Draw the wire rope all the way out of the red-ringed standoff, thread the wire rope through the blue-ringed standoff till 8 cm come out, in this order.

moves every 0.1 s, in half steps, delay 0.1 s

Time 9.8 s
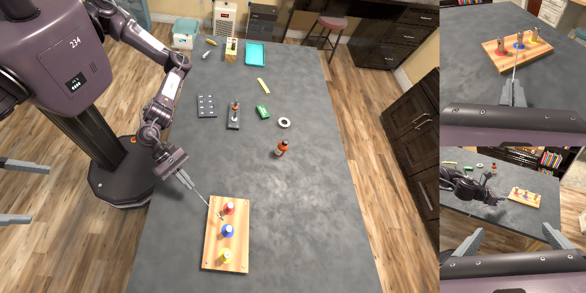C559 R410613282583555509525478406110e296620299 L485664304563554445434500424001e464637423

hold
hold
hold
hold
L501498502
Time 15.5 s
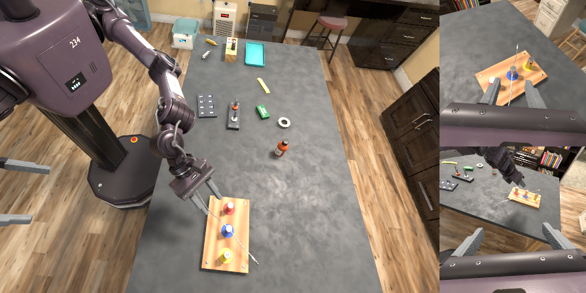C559 R410613282583555509525478406110e296620299 L503645284555568451433500425045e457622395

hold
hold
hold
hold
hold
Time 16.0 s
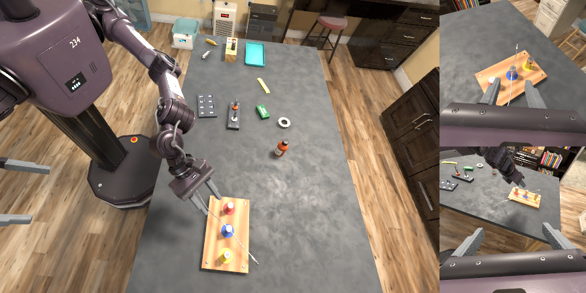C559 R410613282583555509525478406110e296620299 L502645284555568451433500425045e457622395

hold
hold
hold
hold
hold
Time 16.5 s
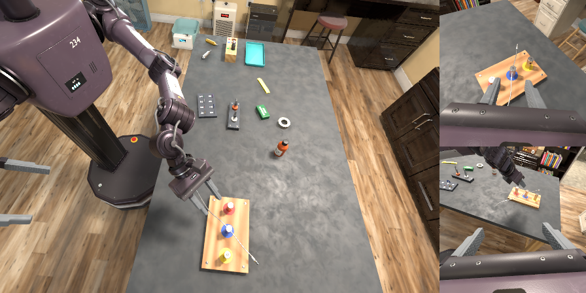C559 R410613282583555509525478406110e296620299 L502645284555568451433500425045e457622395

done
